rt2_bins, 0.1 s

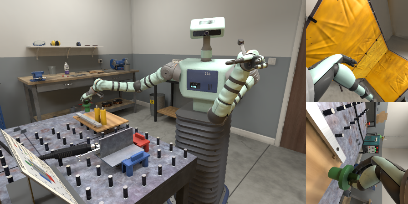R 286 -834 917, -33 -54 -78, 85 -52 -1, 17, tips 13 24 104, 18 53 105, 4 55 106. L 532 258 1267, 88 -46 -8, -47 -88 -5, 81, tips 13 10 103, 18 -89 104, 3 -89 105. Base. Camera 1181 337 1313, -81 -51 -28, -53 85 -1

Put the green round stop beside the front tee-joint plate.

0 128 128 130 128 128 128 248 128 128 128 128 128 128 128 128 128 128 128 128 128 128 128 0 128 128 128 128 128 128 128 128 128 128 128 128
